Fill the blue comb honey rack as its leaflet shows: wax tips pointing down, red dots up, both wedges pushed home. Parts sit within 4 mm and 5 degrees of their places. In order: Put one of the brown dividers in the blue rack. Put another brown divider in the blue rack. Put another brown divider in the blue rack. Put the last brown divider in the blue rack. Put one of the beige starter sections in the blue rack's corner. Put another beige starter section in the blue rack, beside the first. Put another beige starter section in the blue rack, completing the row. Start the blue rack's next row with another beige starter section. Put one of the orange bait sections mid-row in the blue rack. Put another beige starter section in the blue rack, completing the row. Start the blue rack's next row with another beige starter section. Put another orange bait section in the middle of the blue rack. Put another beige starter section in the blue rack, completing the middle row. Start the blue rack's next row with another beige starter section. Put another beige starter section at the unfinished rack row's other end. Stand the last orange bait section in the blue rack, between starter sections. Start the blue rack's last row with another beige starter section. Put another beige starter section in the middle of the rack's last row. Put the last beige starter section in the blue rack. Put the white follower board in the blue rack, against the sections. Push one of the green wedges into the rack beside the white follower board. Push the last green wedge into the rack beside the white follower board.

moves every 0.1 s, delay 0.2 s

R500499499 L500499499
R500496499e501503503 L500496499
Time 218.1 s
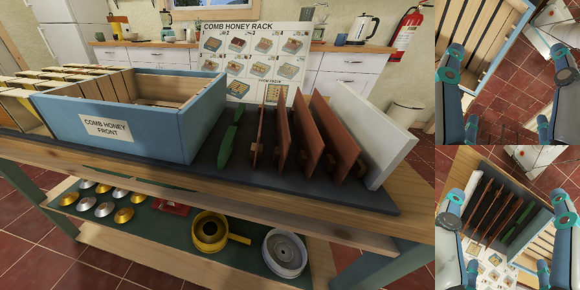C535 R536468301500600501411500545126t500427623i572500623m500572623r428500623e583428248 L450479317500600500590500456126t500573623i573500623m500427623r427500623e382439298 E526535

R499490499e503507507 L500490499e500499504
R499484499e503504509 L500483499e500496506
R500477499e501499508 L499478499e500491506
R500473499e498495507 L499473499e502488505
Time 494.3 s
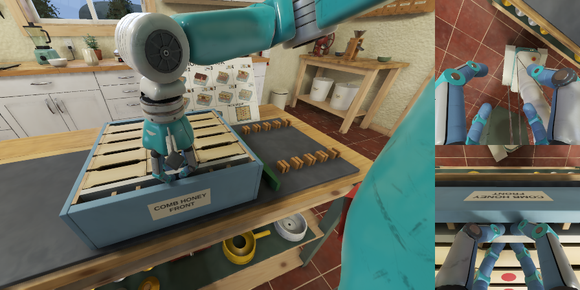C534 R479560306497600507410495543015t500485622i514500622m500514623r487500623e540496341 L410539234501600500488500599068t500541623i541500623m500459623r459500623e379472170 E454534

Rm500503500r497500500
Ri505500500m500504500
Rt500499499i505500501r496500500
Ri506500502m500504501r496500501
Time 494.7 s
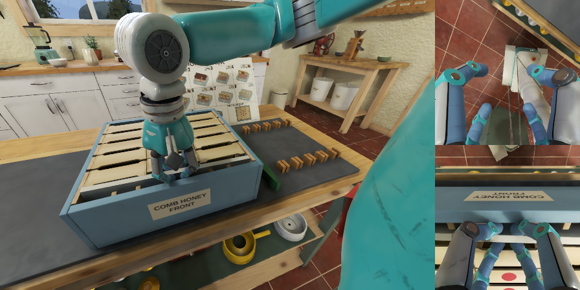C534 R479560306497600507410494544019t500482623i515500621m500515622r485500622e540496341 L410539234501600500488500599068t500541623i541500623m500459623r459500623e379472170 E454534

R500501499m500505501r495500501
Ri507500503m500505502
Ri508500503m500506502r494500502
Ri509500503
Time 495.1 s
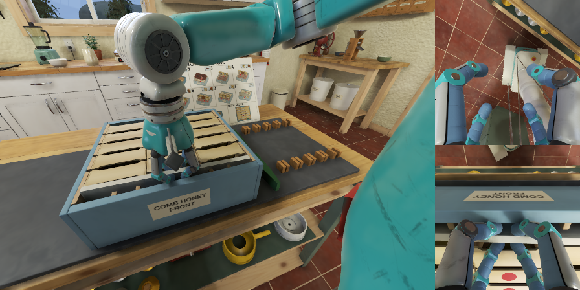C534 R479560306497600507410494544020t500482622i515500621m500515622r485500622e540496341 L410539234501600500488500599068t500541623i541500623m500459623r459500623e379472171 E454534

R500500499m500507502r493500502
R500495499i510500504r493500503
R500487499t500500501i510500504m500507503
R500475499i509500503m500505502r495500502e498484504
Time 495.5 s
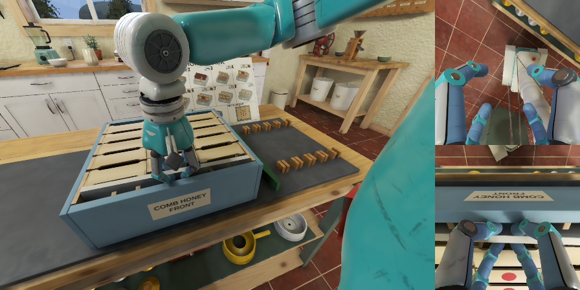C534 R479559306498600507410495543021t500482622i516500621m500516622r484500622e540495341 L410539234501600500488500599068t500541623i541500623m500459623r459500623e379472170 E454534

R501467500t500501501i501500500m500499500r499500500
R501471500t500500501i496500498m500499499r501500499
R501480500t500499500m500498499
R501490499i496500499
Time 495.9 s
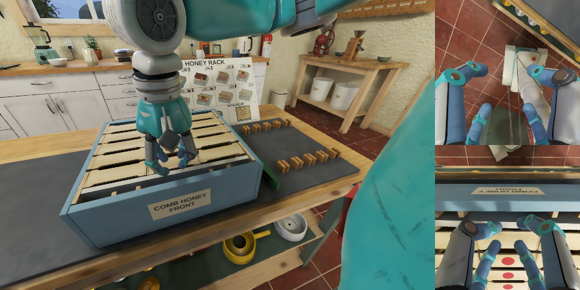C534 R479549306498600507410495543026t500482623i525500624m500521624r478500624e540488342 L410539234501600500488500599068t500541623i541500623m500459623r459500623e379472170 E454534

Rt500499500
hold
hold
Rt500497502i504500501m500502501r497500501
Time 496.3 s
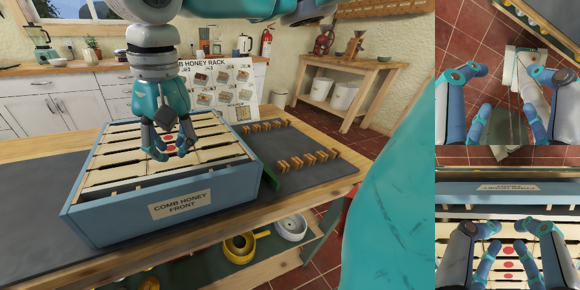C534 R479545306498600507410495543026t500481623i520500623m500520623r480500623e540487343 L410539234501600500488500599068t500541623i541500623m500459623r459500623e379472170 E454534

Rt500484505i517500504m500515504r480500505
Rt500470504i551500500m500534504r458500503
Rt500455500i568500488m500546500r440500492
Rt500463496i559500483m500541496r447500486
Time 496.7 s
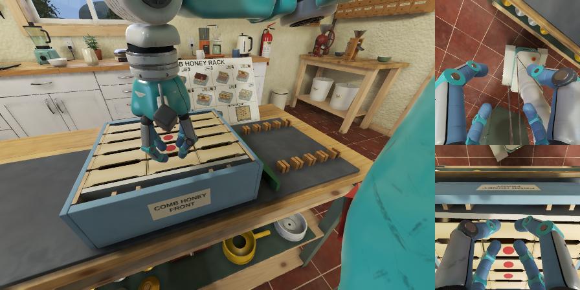C534 R479545306498600507410495543041t500472626i528500626m500526626r471500627e540487343 L410539234501600500488500599068t500541623i541500623m500459623r459500623e379472170 E454534

Rr465500486
Rt500488496r484500491
Ri506500495r489500492
Rr491500493
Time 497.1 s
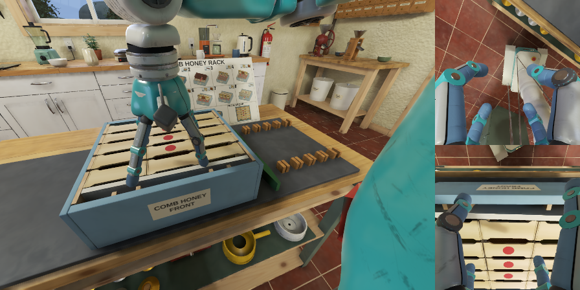C534 R479545306498600507410495543125t500431624i592500612m500570624r414500616e540487343 L410539234501600500488500599068t500541623i541500623m500459623r459500623e379472170 E454534

Rt500499500i502500498
R502498504500499500500t500511501m500492500
R506498510499497500500t500514501m500488500
R511499521498494500500t500512500m500489500
